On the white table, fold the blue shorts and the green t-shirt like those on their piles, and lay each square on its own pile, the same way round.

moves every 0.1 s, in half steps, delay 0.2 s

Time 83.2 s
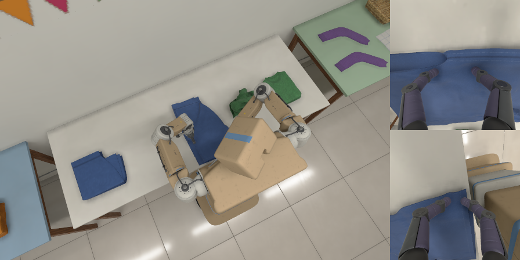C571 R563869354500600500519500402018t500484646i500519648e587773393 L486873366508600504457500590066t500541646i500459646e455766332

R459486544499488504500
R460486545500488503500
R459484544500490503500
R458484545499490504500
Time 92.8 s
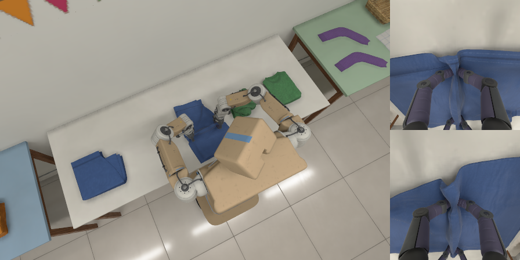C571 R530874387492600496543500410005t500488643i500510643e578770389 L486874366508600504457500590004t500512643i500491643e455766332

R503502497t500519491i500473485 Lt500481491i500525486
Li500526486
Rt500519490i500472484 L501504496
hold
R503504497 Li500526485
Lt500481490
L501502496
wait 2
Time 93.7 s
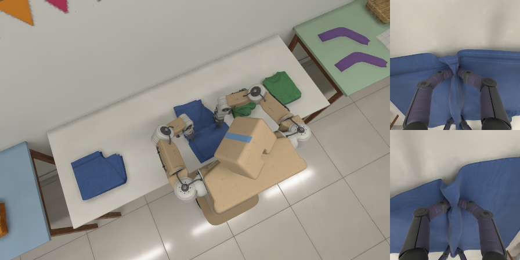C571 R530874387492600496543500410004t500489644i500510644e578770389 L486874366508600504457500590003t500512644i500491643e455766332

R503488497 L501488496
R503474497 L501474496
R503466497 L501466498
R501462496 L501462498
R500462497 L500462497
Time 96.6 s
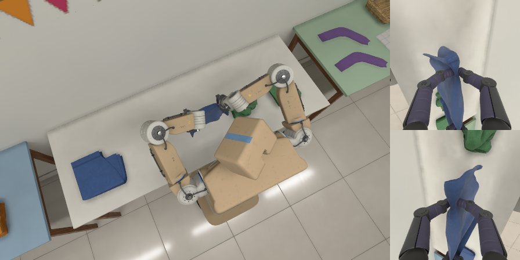C571 R528798390482591538540542418003t500489644i500509643e585709380 L484798369482591538461458582003t500512644i500492643e457709318

hold
hold
hold
hold
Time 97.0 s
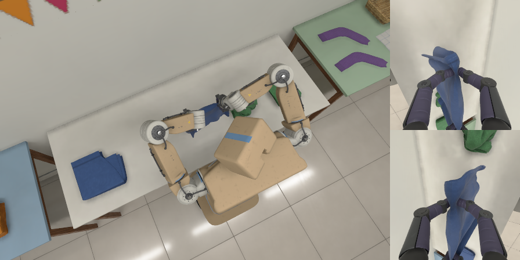C571 R528798390482591537540542418003t500489644i500509643e585709380 L484798369482591538461458582003t500512644i500492643e457709318

hold
hold
hold
hold
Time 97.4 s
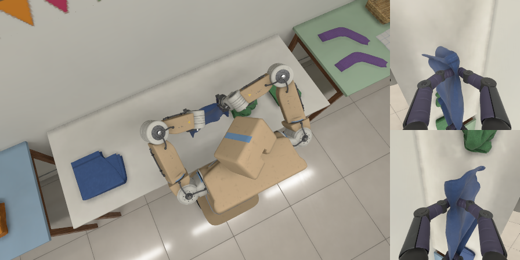C571 R528798390482591537540542418003t500489644i500509643e585709380 L484798369482591538461458582003t500512644i500492643e457709318

B500503500
B499507500
B498513500
B498519500
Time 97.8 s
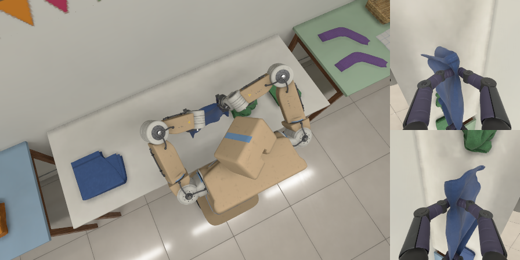C571 R528799390482591537540542418003t500489644i500509643e585709379 L483798369482591538461458582003t500512644i500492643e457709318

B497524500
B496529500
B496533500
R501496496502500501500 B495538500
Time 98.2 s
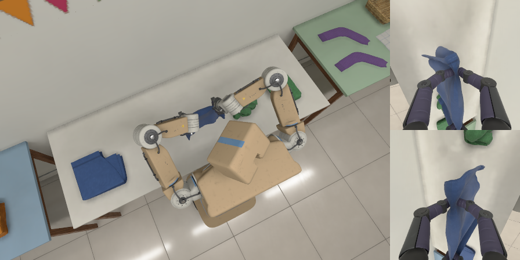C571 R520799385482591537540542418003t500489644i500509643e578709375 L476798364482591538461458582003t500512644i500492643e450709313

B494543500
B494547500
B494550499
B494554499
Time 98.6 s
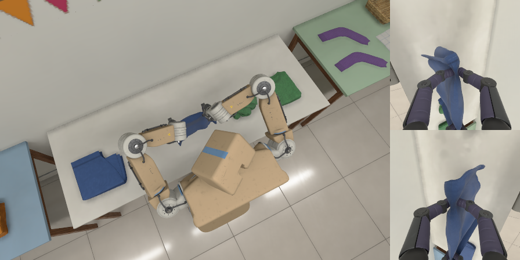C571 R506798376481591538539542418003t500489644i500509643e565709366 L461798355482591538461458582003t500512644i500492643e437709304

R501498498 B493558500
B492561500
B492563500
B492564500
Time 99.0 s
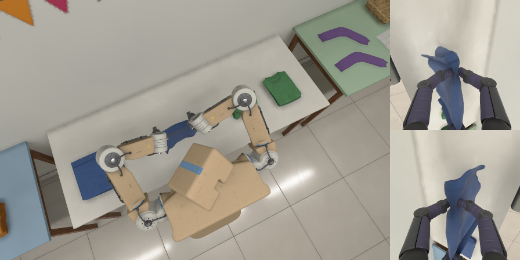C571 R486799363481591538539542418003t500489644i500509643e545709354 L441798342482591538461458582003t500512644i500492643e417709292

B492566500
B491569499
B491570499
B491568500
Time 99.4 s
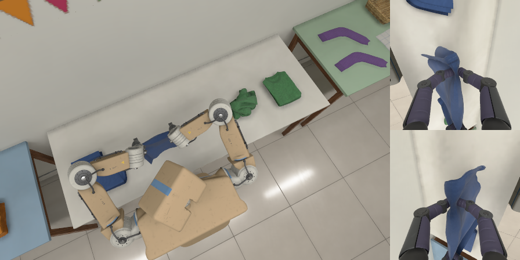C571 R462799347481591538539542418003t500489644i500509643e521709338 L417798326482591538461458582003t500512644i500492643e393709277

B491568500
B491570500
B492568500
B492565500
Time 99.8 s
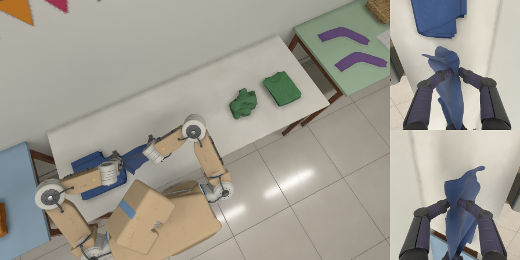C571 R436799331481591538539542418003t500489644i500509643e496709322 L391798310482591538461458582003t500512644i500492643e368709261

B492566500
B492563499
B492561499
B493556500
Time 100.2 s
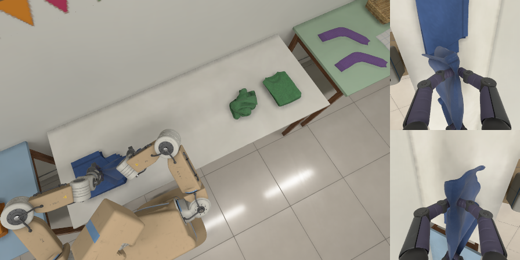C571 R411799315482591538539542418003t500489644i500509643e471709306 L367798294482591538461458582003t500512644i500492643e343709245

B493553500
B493551500
B494547500
B495541500
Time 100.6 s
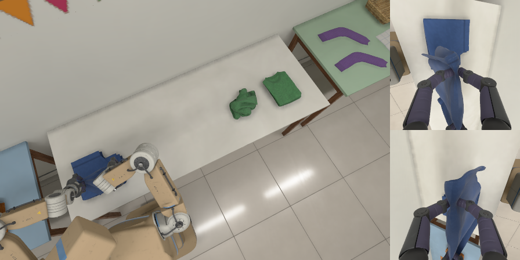C571 R391799302482591538539542418003t500489644i500509643e450709293 L346798281482591538461458582003t500512644i500492643e322709232

B496537500
B496532500
B496528500
B497522499
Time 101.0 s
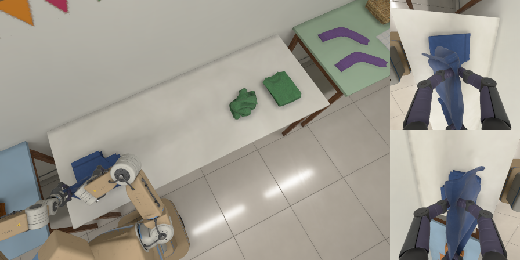C571 R376798292482591538539542418003t500489644i500509643e435709283 L331798272482591538461458582003t500512644i500492643e306709222

B498517499
B499512500
B499507500
hold
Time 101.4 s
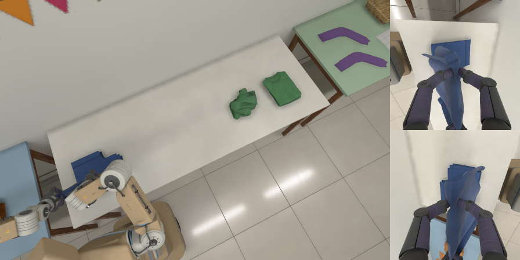C571 R368798287482591538539542418003t500489644i500509643e426709277 L323798267482591538461458582003t500512644i500492643e298709216

hold
hold
hold
hold
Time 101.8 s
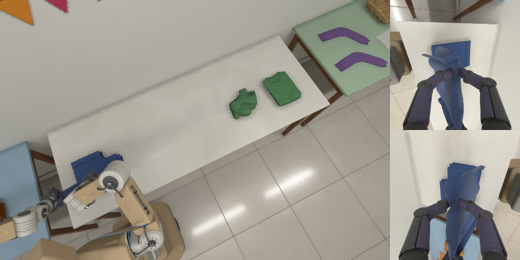C571 R368799287482591538539542418003t500489644i500509643e424709276 L323798266482591538461458582003t500512644i500492643e296709215

hold
hold
hold
hold
hold
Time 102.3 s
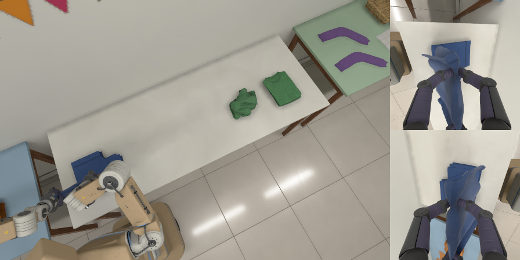C571 R367799287482591538539542418003t500489644i500509643e424709276 L323798266482591538461458582003t500512644i500492643e296709215

hold
hold
hold
hold
